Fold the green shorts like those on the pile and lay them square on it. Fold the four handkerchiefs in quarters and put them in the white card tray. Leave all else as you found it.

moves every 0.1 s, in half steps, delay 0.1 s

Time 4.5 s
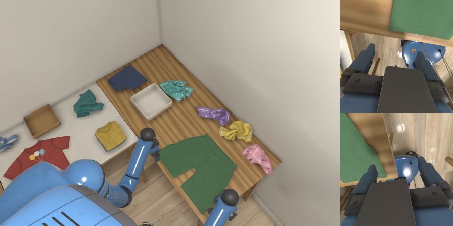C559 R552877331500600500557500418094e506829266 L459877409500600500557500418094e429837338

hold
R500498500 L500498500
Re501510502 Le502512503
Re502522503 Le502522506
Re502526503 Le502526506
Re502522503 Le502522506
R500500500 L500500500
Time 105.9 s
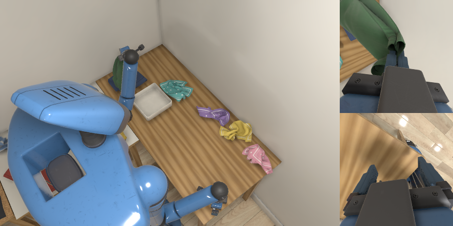C559 R542877339501600500479500402094e469844316 L420812537466565567471424558007e422832447

L490532518496500498500
L487530522497500499500
L486526527497500499500
L485522530496500498500
L484520531
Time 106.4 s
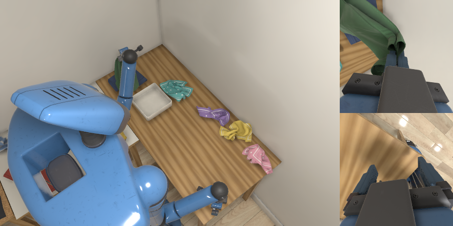C559 R542877339501600500479500402094e469844316 L417819543467568565469427561007e420832447

L484522531497502499500
L484522528
L484522528497500499500
L485522530
L485522530499500498500
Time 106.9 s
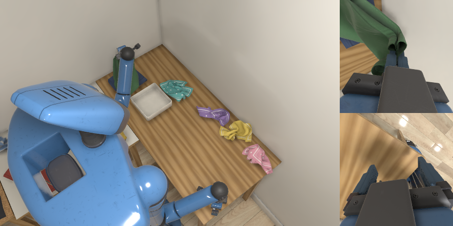C559 R542877339501600500479500402094e469844316 L412826553468570563469429563007e417830451

L485524530
L484522528499500498500
L484518531497500499500
L485514533
L484510535
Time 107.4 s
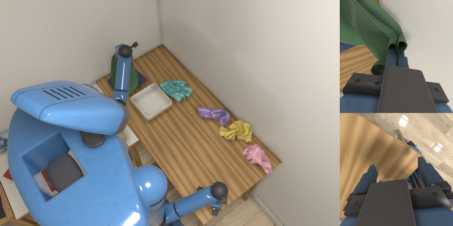C559 R542877339501600500479500402094e469844316 L408832561468572562468430564007e415828454

L482504536
L482502536
L484502535
L486508532499500498500
L489516528498498497500
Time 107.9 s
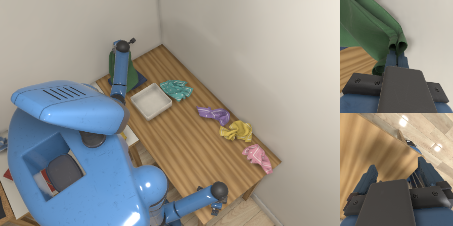C559 R542877339501600500479500402094e469844316 L403834571468572562468431564007e414823461

L490526522495496496500
L492534514493494497500
L496530509493494497500
L499520505
L498510501497498499500
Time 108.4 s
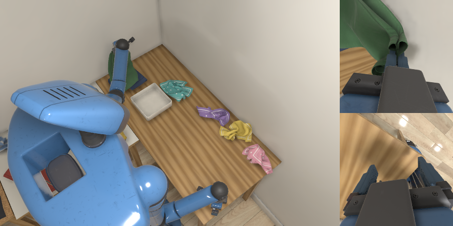C559 R542877339501600500479500402094e469844316 L401842576468576556463435566007e413819466

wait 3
L500498500
hold
hold
L500490504
L498480508
